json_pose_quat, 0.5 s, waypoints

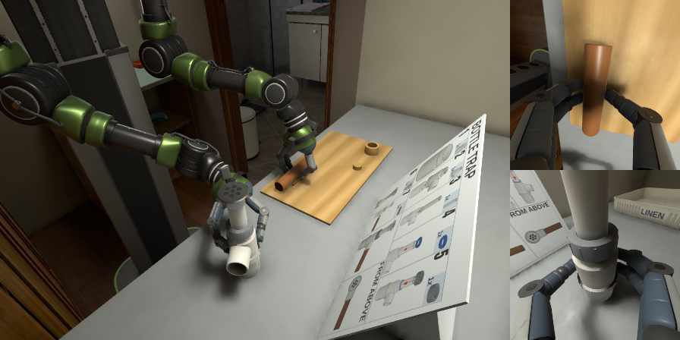R 519 113 86, 88 -34 -34, -36 -93 0, 49, tips 0 -32 145, 12 34 147, -12 34 146. L 360 378 31, -13 -4 -99, 96 26 -14, 24, tips 0 20 144, 12 -22 146, -12 -21 146. Base. Camera 890 -50 544, -70 40 -59, 55 83 -10
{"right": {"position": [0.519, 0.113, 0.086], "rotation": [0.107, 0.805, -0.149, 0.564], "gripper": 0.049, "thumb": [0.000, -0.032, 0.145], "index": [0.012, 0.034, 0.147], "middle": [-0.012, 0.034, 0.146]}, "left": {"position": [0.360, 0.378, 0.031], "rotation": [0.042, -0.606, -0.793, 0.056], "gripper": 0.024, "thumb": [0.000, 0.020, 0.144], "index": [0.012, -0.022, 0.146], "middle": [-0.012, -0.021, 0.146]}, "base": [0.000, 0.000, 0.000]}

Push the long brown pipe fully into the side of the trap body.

{"right": {"position": [0.518, 0.113, 0.086], "rotation": [0.106, 0.805, -0.150, 0.565], "gripper": 0.035, "thumb": [0.000, -0.001, 0.133], "index": [0.012, 0.005, 0.138], "middle": [-0.012, 0.006, 0.137]}, "left": {"position": [0.390, 0.347, 0.107], "rotation": [0.065, -0.656, -0.750, 0.043], "gripper": 0.010, "thumb": [0.000, -0.008, 0.130], "index": [0.012, 0.004, 0.136], "middle": [-0.012, 0.005, 0.135]}, "base": [-0.001, 0.000, 0.000]}
